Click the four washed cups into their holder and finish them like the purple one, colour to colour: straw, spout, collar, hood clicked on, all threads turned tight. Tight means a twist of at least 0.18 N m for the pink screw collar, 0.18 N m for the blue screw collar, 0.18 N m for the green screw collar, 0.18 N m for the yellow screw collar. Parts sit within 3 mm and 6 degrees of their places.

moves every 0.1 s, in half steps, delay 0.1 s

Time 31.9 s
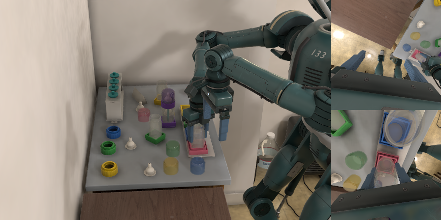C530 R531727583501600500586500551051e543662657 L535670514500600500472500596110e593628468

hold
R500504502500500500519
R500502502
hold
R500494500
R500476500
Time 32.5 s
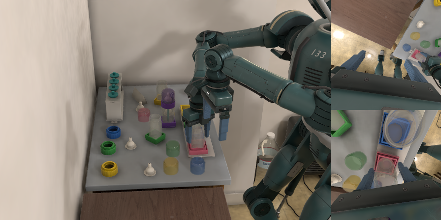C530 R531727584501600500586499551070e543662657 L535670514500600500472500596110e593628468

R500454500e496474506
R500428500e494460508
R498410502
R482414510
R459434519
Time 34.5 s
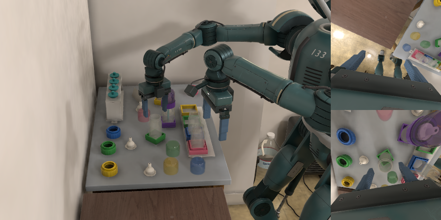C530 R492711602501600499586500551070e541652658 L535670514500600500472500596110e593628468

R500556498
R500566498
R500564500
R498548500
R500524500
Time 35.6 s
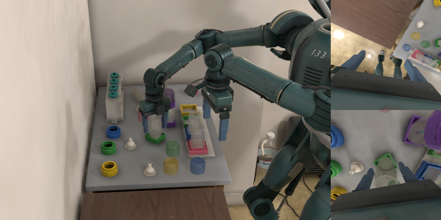C530 R492729602501600499586500551062e542660655 L535670514500600500472500596110e593628468

hold
hold
hold
R500496500
R502476500500498500490
R506450500500494500500
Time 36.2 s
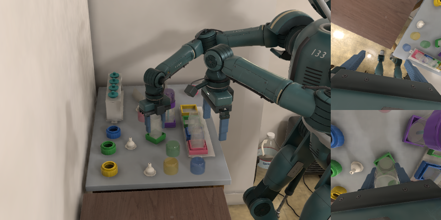C530 R492727602501600499585500552050e542659656 L535670514500600500472500596110e593628468

R526424499500486500500
R548408501500476500500
R568410510500470500500
R581418520500466498500
R587426532500462498500
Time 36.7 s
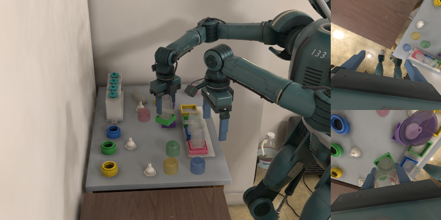C530 R506704604500600499571500570050e545650668 L535670514500600500472500596110e593628468

R585436546500460498500
R576456564500460498500
R566484574500462498500
R550526573500464498500
R534564565500468500500e557510556
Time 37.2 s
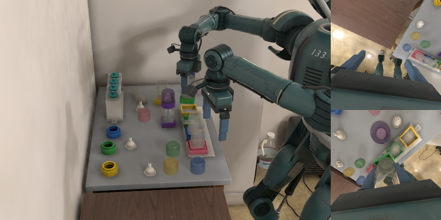C530 R525697621501600499541500591050e559647688 L535670514500600500472500596110e593628468

R519592547500474500500e541514537
R509602530502480500500e522522517
R504586516502486500500e508522504
R502558506500492500500e500512498
R500530500500496500500
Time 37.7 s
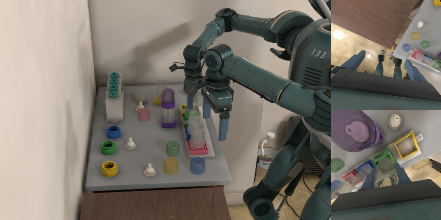C530 R528718628501600500526500597050e565651692 L535670514500600500472500596110e593628468

hold
R500500500
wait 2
R500504498
R498510496
R498516498
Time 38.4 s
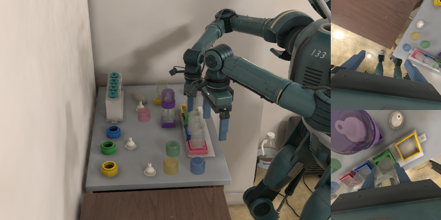C530 R528721628501600500525500597050e565652692 L535670514500600500472500596110e593628468

R500518498
R500520500
R500522500
R502522500
R502520502
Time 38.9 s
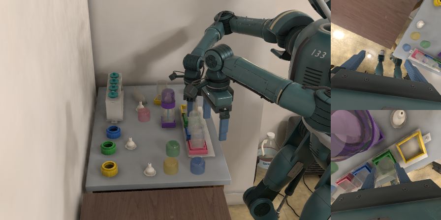C530 R528726628501600500525500597050e564653691 L535670514500600500472500596110e593628468

R502524502
R504530504
R504530504
R504528504
R502518502
R502506502
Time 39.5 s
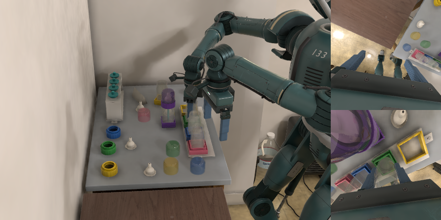C530 R528727628501600500525500597050e564654691 L536670514500600500472500596110e593628468

R502504502
hold
hold
hold
R502502500500500500520
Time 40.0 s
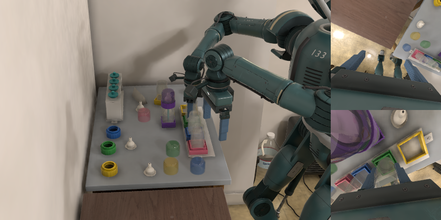C530 R528727628501600500525500597050e564654691 L535670514500600500472500596110e593628468

hold
R500500502
R500494502
R500476500
R500456500
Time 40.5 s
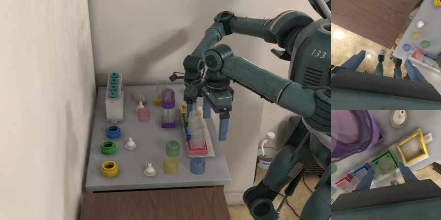C530 R528725628501600500525500597070e564653692 L535670514500600500472500596110e593628468

R500426500
R498404502500502498500
R490406518500506498500
R475422537500510500500
R458448565500514500500
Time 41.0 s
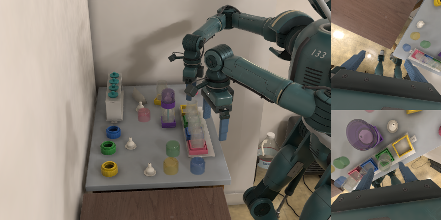C530 R526704631501600500528500596070e566648693 L535670514500600500472500596110e593628468

R446470587500518500500
R439488594500520500500
R437500596500520500500
R437508598502518500500
R439514596502518500500e494496498
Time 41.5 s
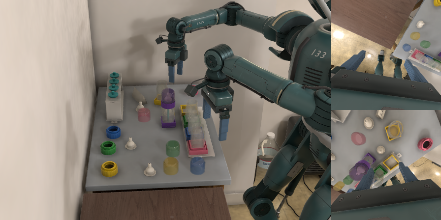C530 R510699655501600499544500590070e571646698 L535670514500600500472500596110e593628468

R444528587502518500500
R452542571500516500500
R471550545502510500500
R485548522502506502500
R496530504
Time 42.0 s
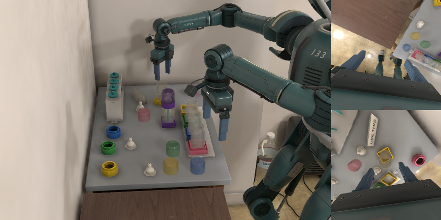C530 R498708673502600500556499583070e569647696 L535670514500600500472500596110e593628468

hold
hold
R500500500
R500502500
R498516500
R496534498
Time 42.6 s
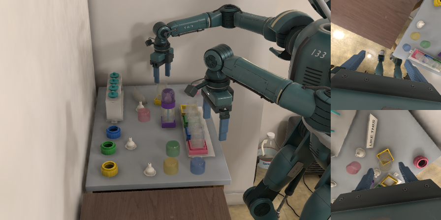C530 R498711674501600500556500583070e569648696 L535670514500600500472500596110e593628468

R496554498
R498568500
R500562500
R502548500
R500526500
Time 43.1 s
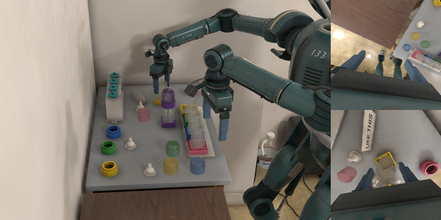C530 R498725673501600500556500583070e567652694 L535670514500600500472500596110e593628468

hold
hold
hold
R500500500500500500474
hold
hold
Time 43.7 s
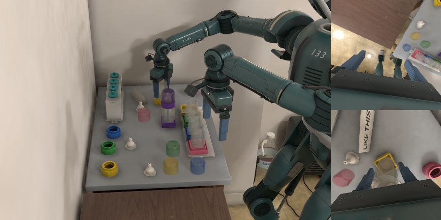C530 R498728673501600500556500583064e566653693 L535670514500600500472500596110e593628468

hold
hold
hold
R502490498
R508474494500496500490
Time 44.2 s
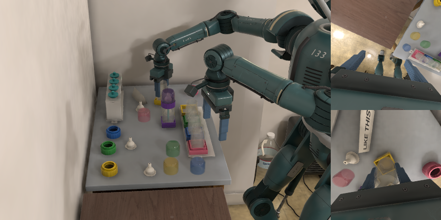C530 R498728673501600500556500583050e566653693 L535670514500600500472500596110e593628468

R525462481500490500500
R551460459500482500500
R572464442500474500500
R584466432500468500500
R586472432500468498500
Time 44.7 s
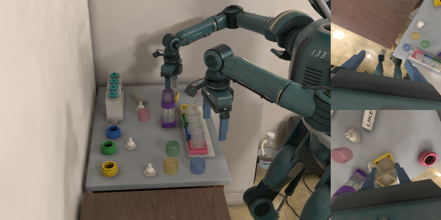C530 R510719663500600500542500591050e573649698 L535670514500600500472500596110e593628468

R578486438498472498500
R559506452498478498500
R535526471500486498500
R516528486500492500500
R506514494
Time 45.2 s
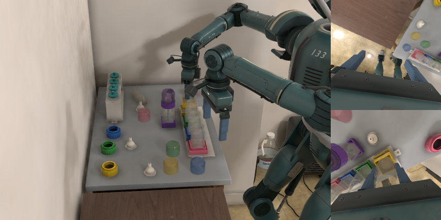C530 R526719651501600500522500598050e578648702 L535670514500600500472500596110e593628468

hold
hold
R498506500
R498512500
R498516500
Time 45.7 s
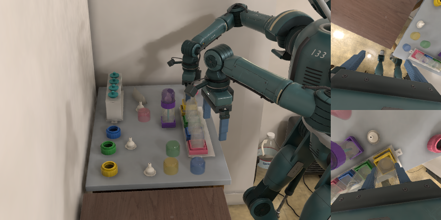C530 R527721650501600500521500598050e578648702 L535670514500600500472500596110e593628468

R498520500
R500520500
R500522500
R502522500
R502520500
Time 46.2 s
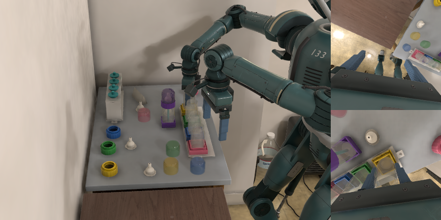C530 R527727650501600500521500598050e577650701 L535670514500600500472500596110e593628468

R502524502
R504530502
R504530502
R504528502
R502518502
R502506502
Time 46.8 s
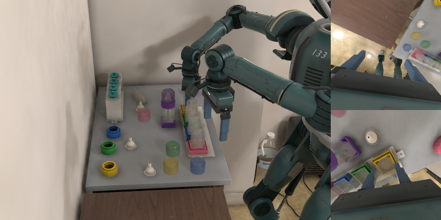C530 R526727650500600500521500598050e577650701 L536670514500600500472500596110e593628468

R500504502
hold
hold
hold
R500502502500500498520
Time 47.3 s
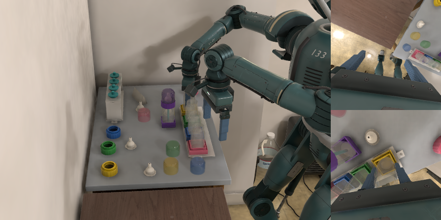C530 R526727650500600500521500598050e577650701 L535670514500600500472500596110e593628468

hold
R500500500
R502494498
R500476498
R500454500
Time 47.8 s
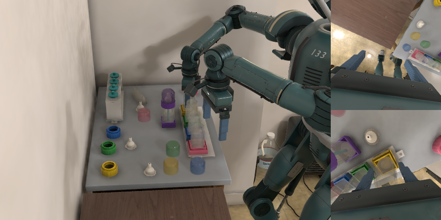C530 R527725650501600500521500598070e577650701 L535670514500600500472500596110e593628468

R500428502
R498410502500502500500
R484406514500510500500
R467412529500518500500e498482502
R447426549500524500500e490486498
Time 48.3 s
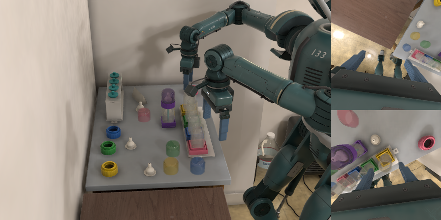C530 R524704652501600500526500597070e579646702 L535670514500600500472500596110e593628468

R430442560500528500500e480492491
R428460564500528498500e472496485
R434476558500526500500
R453498541500520500500
R473516523502510500500
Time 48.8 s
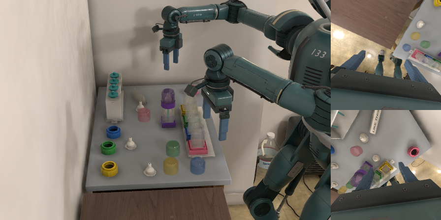C530 R506692668501600499549500587070e574644699 L535670514500600500472500596110e593628468

R488516510502504502500
hold
hold
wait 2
R500502500
hold
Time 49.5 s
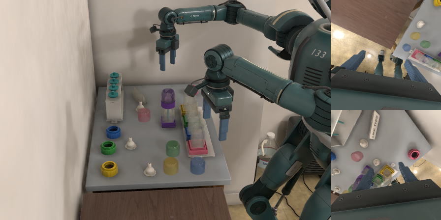C530 R504694670500600500552500586070e573644698 L535670514500600500472500596110e593628468

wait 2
B500498503
B501493512
B502486524
B504479536
B505474545
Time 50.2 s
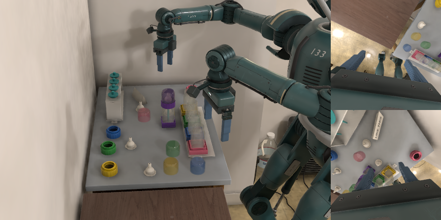C530 R500694667500600500549500587070e567644699 L537670512500600500469500595110e596628469

B506470552
B507469554
B507468554
B507470551
B506475545
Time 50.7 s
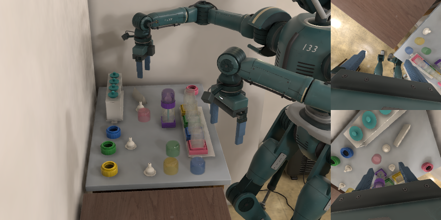C530 R477694652501600500531500595070e537644696 L544670508500600500451500587110e611628476

B504480536
B502486524
B501493511
hold
hold
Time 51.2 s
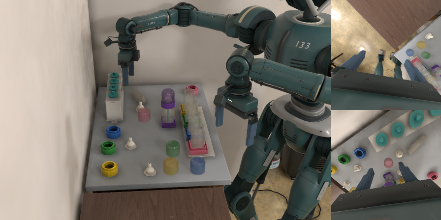C530 R465695641501600500519500598070e520644692 L548670506500600500441500581110e618628482

hold
hold
hold
hold
R494492515500506500460
R486486535500514500460
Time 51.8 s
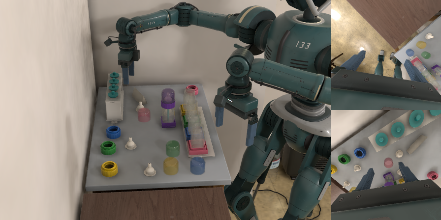C530 R465694641501600500520500598070e520644692 L548670505500600500441500581110e618628482

R475494563500526500464
R466506586500534500500
R461514599500538500500
R458516606501540498500
R456518605500540500500
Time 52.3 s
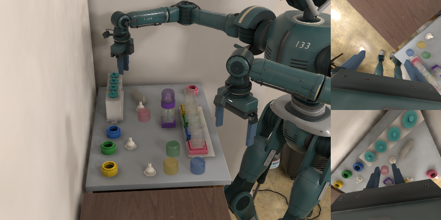C530 R458694660501600500544500590029e523644695 L548670505500600500441500581110e618628482

R458518602502540501500
R462526597502540501500
R465536583502534501500
R476542555502524501500
R487542527502514501500
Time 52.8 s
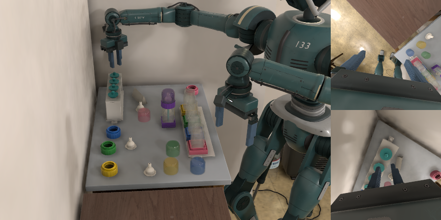C530 R446701687501600500574499568028e521646693 L548670505500600500441500581110e618628482

R494526509502506501500
hold
R501500498
hold
R500502500
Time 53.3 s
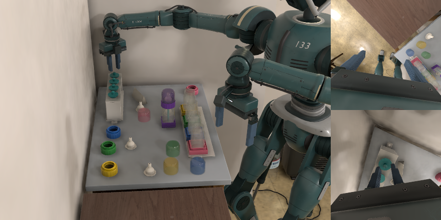C530 R445707690501600500578499563028e519647691 L548670505500600500441500581110e618628482

R499514497
R497528497
R497528497
R498520499
R500510500497500501500
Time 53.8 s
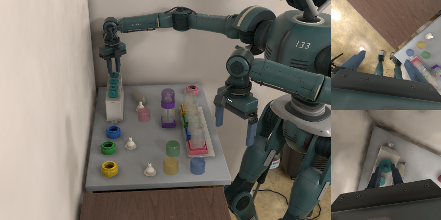C530 R444711690501600500578499563028e519649690 L548670505500600500441500581110e618628482

hold
R500500500500500500500
hold
R500500500500500500481
hold
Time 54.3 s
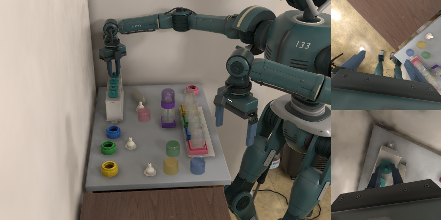C530 R444713690501600500578500563028e519649690 L548670505500600500441500581110e618628482

hold
hold
R500494500
R500472500
R500444500500500500497
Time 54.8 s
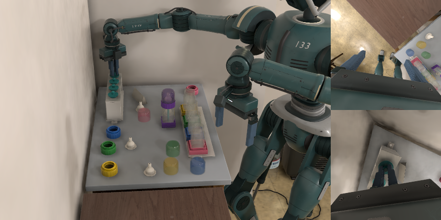C530 R444712690501600500578500563011e519649690 L548670505500600500441500581110e618628482

R500412500
R501390498
R509394488
R517410472
R533434442
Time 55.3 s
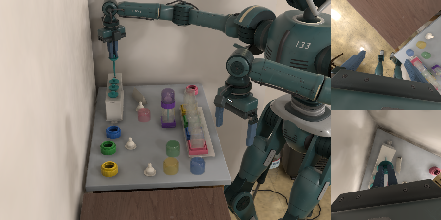C530 R445688689500600499578500563011e519643691 L548670505500600500441500581110e618628482

R551458415
R563478400
R572492393
R575498396
R580496396
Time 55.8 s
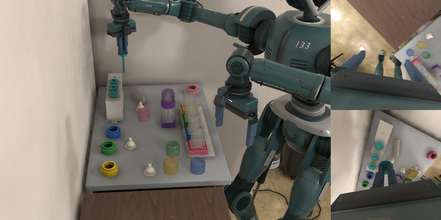C530 R460677666500600500578500563011e525642697 L548670505500600500441500581110e618628482

R583496399
R586498401e499492497 Le500502500
R591498405
R593496410
R597498411
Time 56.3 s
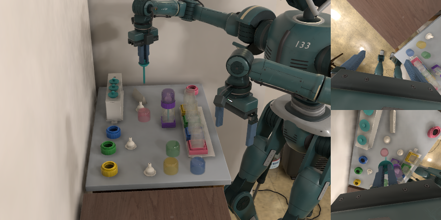C530 R483676640500600500578500563011e525641698 L548670505500600501441500581110e618628482

R598496414
R602496416
R604500421
R607510424e464490445
R603524431
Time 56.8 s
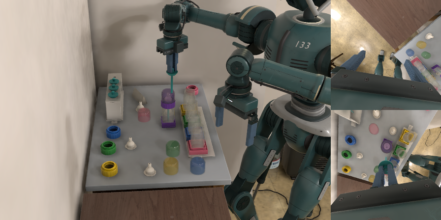C530 R513675615500600500578500563011e516640686 L548670505500600500441500581110e618628482

R583550447
R557578464
R529602481
R509612495
R503596499
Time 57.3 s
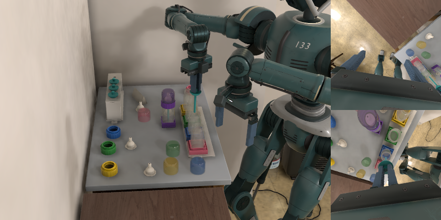C530 R529691605501600500578499563011e511644678 L548670505500600500441500581110e618628482

R500566500
R500534500
hold
hold
hold
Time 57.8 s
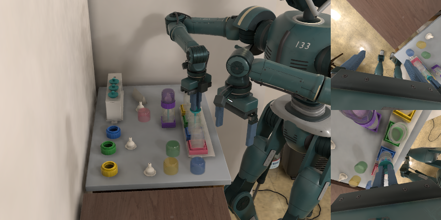C530 R530707606501600500578499563011e512650679 L548670505500600500441500581110e618628482

hold
hold
R498498499
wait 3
R502506501502500501500
R501514503
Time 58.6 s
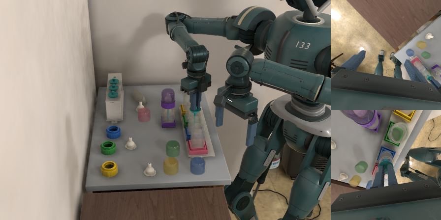C530 R530707605501600500578499563011e512650678 L548670505500600500441500581110e618628482

R499514502
R499512502
R500512500
R500510500
R500506500
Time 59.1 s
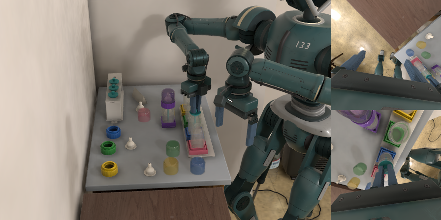C530 R530711606501600500578499563011e512652678 L548670505500600500441500581110e618628482

hold
hold
R500500500500500500517
R500498500
hold
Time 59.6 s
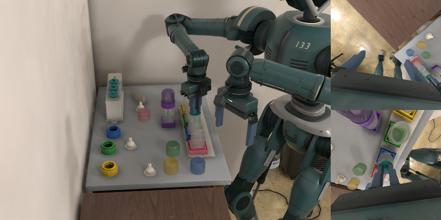C530 R530711606501600500578499563021e512652678 L548670505500600500441500581110e618628482

R500492500
R499472502
R494452504e501476509
R475444520e512466530
R451446543e528470554
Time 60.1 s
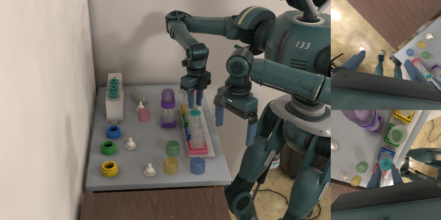C530 R528703607501600500578499563028e512649679 L548670505500600501441500581110e618628482

R426464563
R409486578
R405500583
R402502586
R401502583
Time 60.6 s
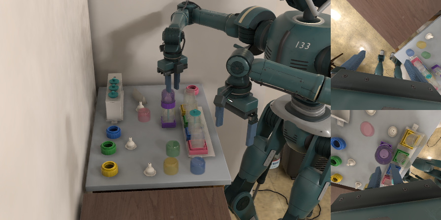C530 R506697626501600500578499563028e524644697 L548670505500600501441500581110e618628482

R401504583
R403504582
R403504582
R401504581
R401504581
